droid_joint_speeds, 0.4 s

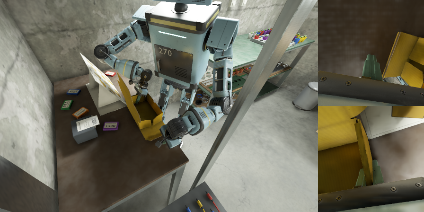R joints 80 30 -117 129 32 -95 140, 297 -156 24, 38 -21 -90, -48 -88 0, 9. L joints 47 25 -33 83 57 -96 2, 480 187 30, -9 -33 -94, -45 -83 33, 0. Torso joints 495. Base. Camera 870 388 719, -62 -38 -69, -54 84 2

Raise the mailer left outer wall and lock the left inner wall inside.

[0.00, 0.00, 0.00, 0.00, 0.00, 0.00, 0.00, 1.00, -0.07, -0.15, -0.25, 0.25, -0.35, -0.03, 0.36, 1.00, 0.000, 0.000, 0.000, 0.000]
